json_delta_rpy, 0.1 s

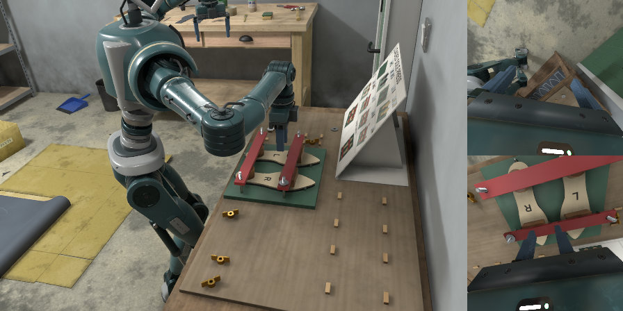R 331 -334 139, 0 0 -100, 60 80 0, 38. L 347 322 287, 0 1 -100, 99 -12 -1, 110. Base. Camera -94 -1243 730, 25 81 -53, 94 -34 -8

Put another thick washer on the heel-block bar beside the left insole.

{"right": {"position": {"x": 11.3, "y": 26.9, "z": 0.0}}}
